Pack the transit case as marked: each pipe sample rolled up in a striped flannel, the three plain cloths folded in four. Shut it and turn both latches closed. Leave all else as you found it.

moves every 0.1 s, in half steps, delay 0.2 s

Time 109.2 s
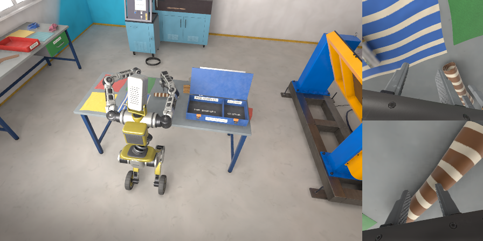C547 R465832664500600500579500438046e488779596 L411815648517599497568490573050e350755600

R500492494500528500505
R501494493500534500500
R501494493500534500504
R501496493500534500500
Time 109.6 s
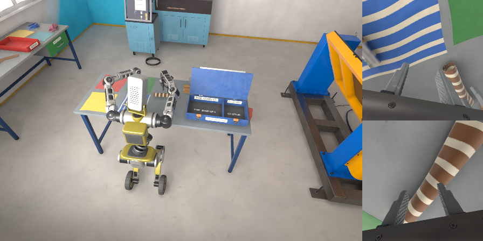C547 R465830663500600500567500426053e490778596 L411815648517599497568490573050e350755600

R500496494500534500504
R500494494500534500500
R501494493500534500503
R501494493500534500500
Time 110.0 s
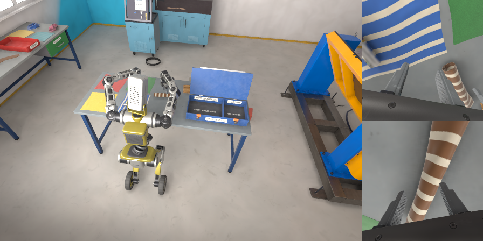C547 R465829662500600500545500411061e491776595 L411815648517599497568490573050e350755600

R501494493500534500504
R499494492500534500500
R501494493500536500504
R500494494500534500500
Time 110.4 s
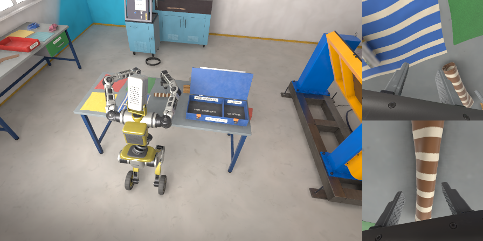C547 R465828660500600500520500402068e493774594 L411815648517599497568490573050e350755600

R500496494499532502500
R498498496499520502500
R501500498500506500500
R500500500
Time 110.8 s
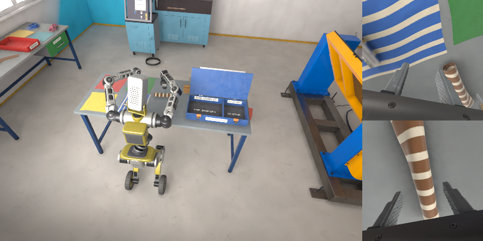C547 R465827659499600500497500400072e494773593 L411815648517599497568490573050e350755600

hold
R500502500
R503518500
R504536501500500500497
R504546501
